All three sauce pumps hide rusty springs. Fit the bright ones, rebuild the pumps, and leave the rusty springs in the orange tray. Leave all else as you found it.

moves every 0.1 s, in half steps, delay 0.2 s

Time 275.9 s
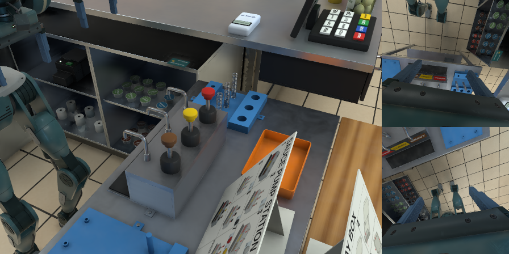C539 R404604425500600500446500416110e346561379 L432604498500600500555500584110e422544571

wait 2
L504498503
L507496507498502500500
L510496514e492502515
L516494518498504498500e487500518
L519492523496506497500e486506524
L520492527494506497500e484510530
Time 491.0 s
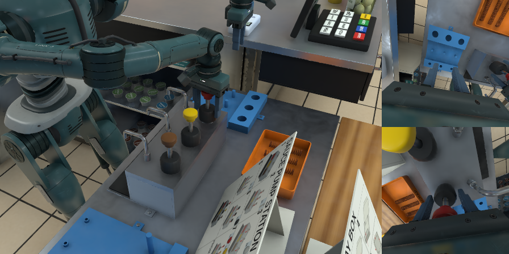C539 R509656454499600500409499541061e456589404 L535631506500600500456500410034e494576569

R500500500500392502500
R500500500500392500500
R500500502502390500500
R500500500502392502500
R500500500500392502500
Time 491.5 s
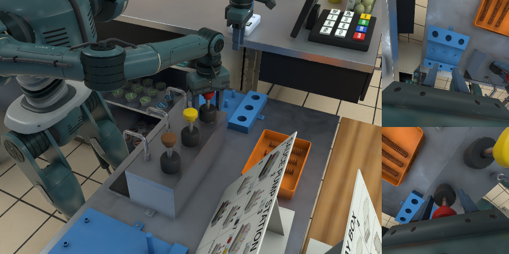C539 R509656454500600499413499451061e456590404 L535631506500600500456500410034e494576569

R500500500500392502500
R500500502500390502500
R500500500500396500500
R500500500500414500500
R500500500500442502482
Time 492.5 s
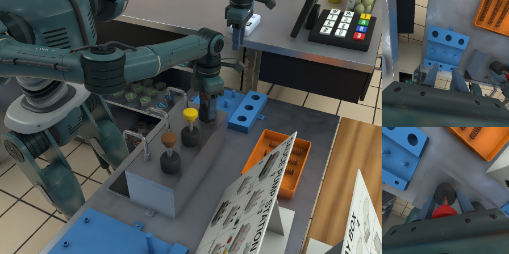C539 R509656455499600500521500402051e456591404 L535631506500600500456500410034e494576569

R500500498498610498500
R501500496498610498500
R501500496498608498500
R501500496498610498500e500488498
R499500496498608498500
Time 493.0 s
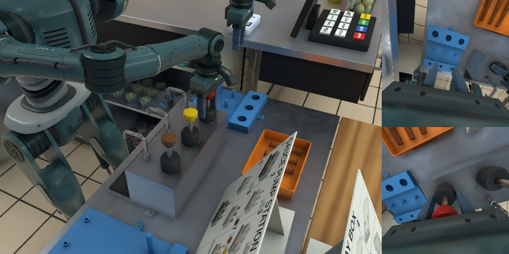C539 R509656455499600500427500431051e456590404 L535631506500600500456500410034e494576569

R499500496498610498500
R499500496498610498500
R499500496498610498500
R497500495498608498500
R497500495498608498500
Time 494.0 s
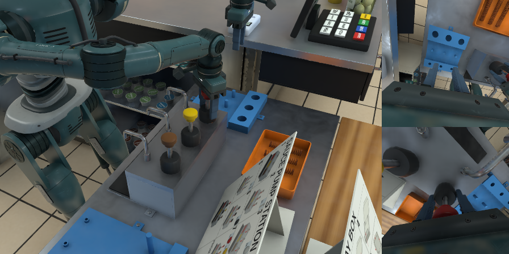C539 R510657455499600501467499594051e456588404 L535631506500600500456500410034e494576569

R496500497496608499500
R496500497498610502500
R496500497498610502500e501484508
R496500499498608500500
R496500499498608500500
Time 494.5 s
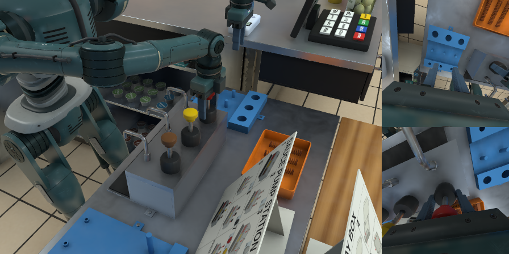C539 R510657454500600501565499576051e456587404 L535631506500600500456500410034e494576569

R498500500498600500500
R498500500498562500500
R498500500500522500500
hold
hold
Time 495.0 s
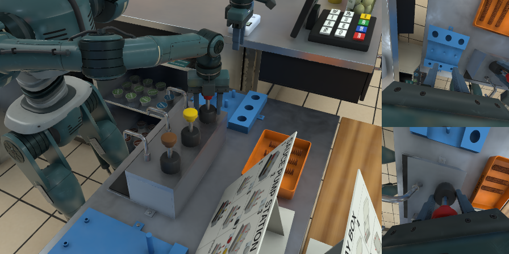C539 R509657454500600500600500497051e456584405 L535631506500600500456500410034e494577569

R498500500500476502510
R498500500500448502509
R500500500500422500500
R500500500500402500500
R500500502500394502500
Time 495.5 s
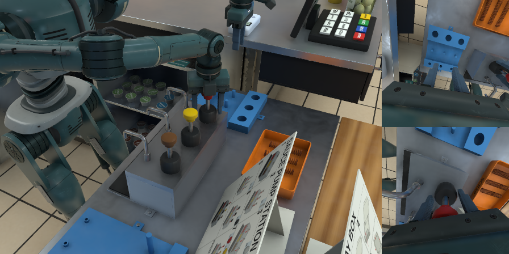C539 R509657454499600500599501515060e456584405 L535631506500600500456500410034e494577569

R500500500500392502500
R500500500500392502500
R500500500500390502500
R500500500502390502500
R500500500502392502500
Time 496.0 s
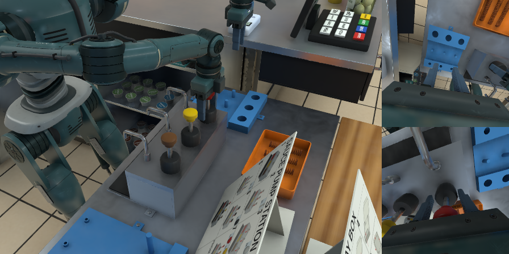C539 R509657454499600499542501591060e456586404 L535631506500600500456500410034e494577569

R500500500500392500500
R500500500500390500500
R500500500500390502500
R500500500500392502500
R500500500502392502500
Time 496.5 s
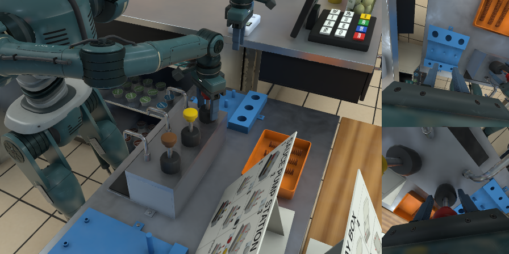C539 R509657454499600499433500575060e456589404 L535631506500600500456500410034e494577569

R500500500502390502500
R500500498500392500500
R500500500500392500500
R500500500500392502500
R500500500500390502500
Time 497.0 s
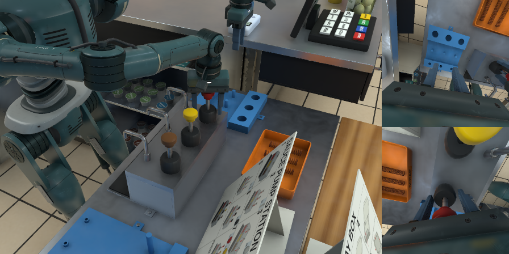C539 R509657454500600500400500490060e456590403 L535631506500600500456500410034e494577569

R500500500500390502500
R500502500500392502500
R500502502502390502500
R500500500502394502500
R500500498500416500500
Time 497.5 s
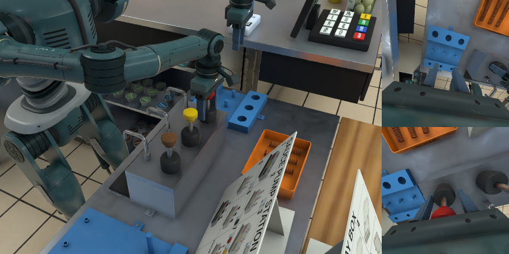C539 R509657454499600499468499405060e456591403 L535631506500600500456500410034e494577569

R500500500500444500482
R500500502500490500500
R500500500500536500500
R500500498498576500500
R500500498498600500500
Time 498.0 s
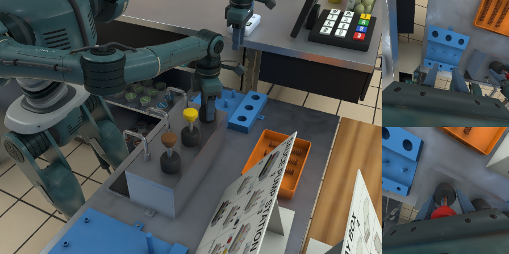C539 R509657455499600500519500402051e456591403 L535631506500600500456500410034e494577569

R500500498498608498500
R501500496498610498500
R501500496498610500500
R501500496498610498500e502486502
R501500494498610498500
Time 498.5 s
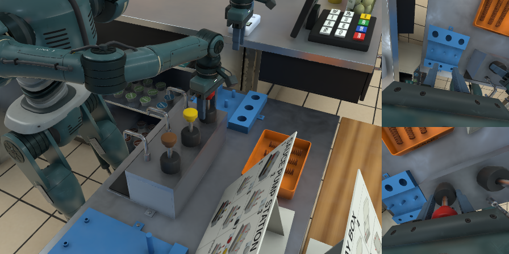C539 R509657455499600500428500431050e456591404 L535631506500600500456500410034e494577569

R499500494498610498500
R499500494498608498500
R499500494498610498500
R497500494498610498500
R497500494496610497500
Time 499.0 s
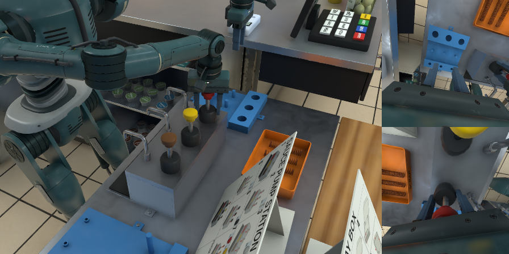C539 R510657455499600501404499528050e456589404 L535631506500600500456500410034e494576569

R497500494496610499500
R495500495496608499500
R495500495496610499500
R495498495498610500500
R494498497498608500500
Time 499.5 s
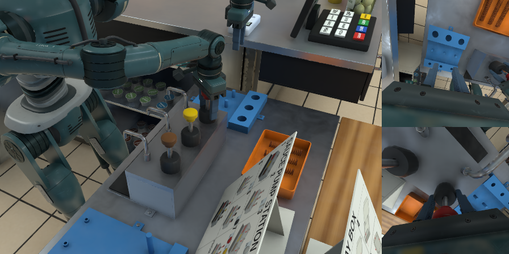C539 R510657455500600501476499597050e456588404 L535631506500600500456500410034e494576569

R494498497498606502500
R494498497498586502500
R494498499498564502500
R496498499498556502500
R496498499500554500500
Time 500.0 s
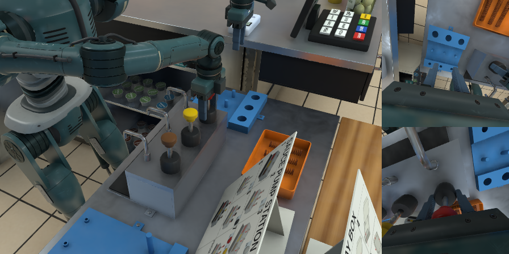C539 R510657454500600500559500581050e456587404 L535631506500600500456500410034e494576569

R496498499500554500500
R496498499500554500500
R496498499500556500500
R498498500500556500500
R500500498500482500500
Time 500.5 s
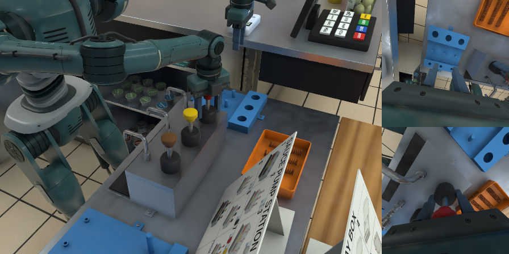C539 R510658454500600500591500542050e456586404 L535631506500600500456500410034e494576569

hold
R498500500500484500500
R498500502
hold
R498500502500498500525
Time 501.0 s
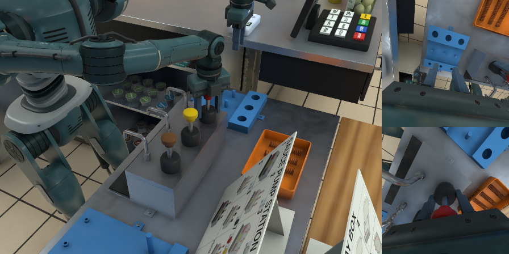C539 R510658454500600500592500540050e456586404 L535631506500600500456500410034e494576569

hold
hold
hold
hold
hold
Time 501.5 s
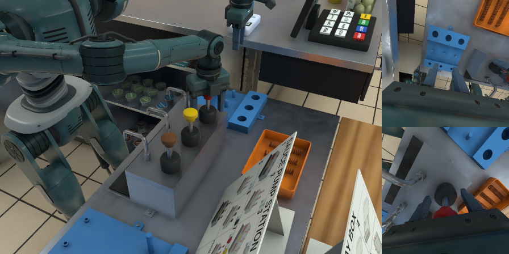C539 R509658454500600500591500540075e456586404 L535631506500600500456500410034e494576569

R500492500
R500478500
R500456500
R500428500
R496410499
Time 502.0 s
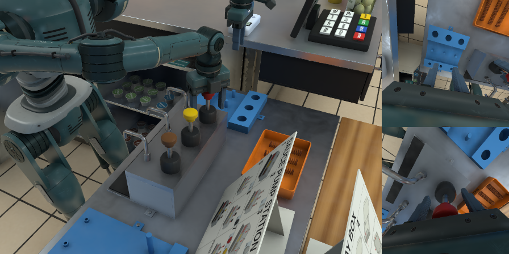C539 R509652454500600500591500541075e456584404 L535631506500600500456500410034e494576569

R490404497
R475410488
R452422479
R433438470
R422454465
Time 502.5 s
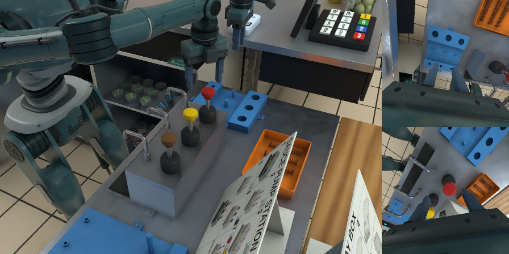C539 R504628452500600500591500541075e452570398 L535631506500600500456500410034e494576569

R420466463
R426474465
R439478473
R458486482
R477494491
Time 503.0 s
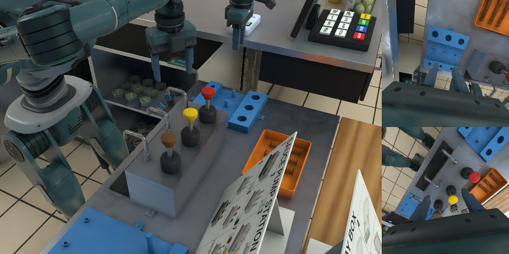C539 R485619443501600500591499541075e443563383 L535631506500600500456500410034e494576569

R490498497
hold
hold
hold
hold
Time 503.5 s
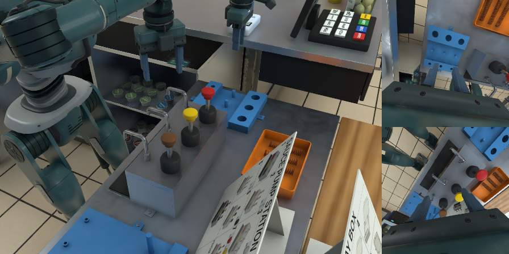C539 R480617441500600500591500541075e439561379 L535631506500600500456500410034e494576569

hold
hold
hold
hold
hold
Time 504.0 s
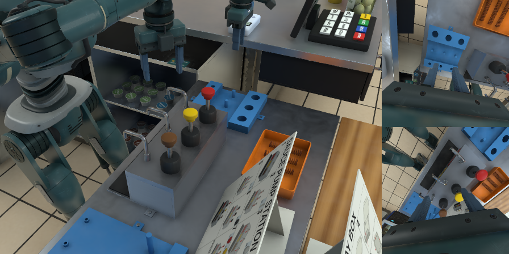C539 R480617441500600500591500541075e439561379 L535631506500600500456500410034e494576569

done
